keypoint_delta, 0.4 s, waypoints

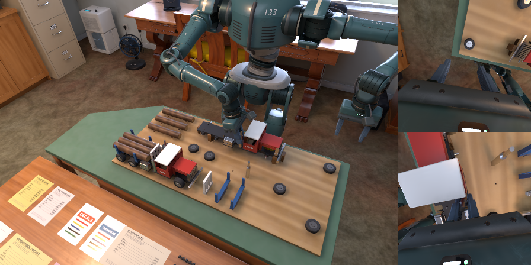R 116 749 728, 24 96 -13, -48 0 -88, 14. L 471 658 638, 0 100 0, -87 0 48, 63. Base. Camera 845, -4 69 72, 100 6 0

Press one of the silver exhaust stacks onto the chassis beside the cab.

R500497500496500496503500508 L500499499 B500500500
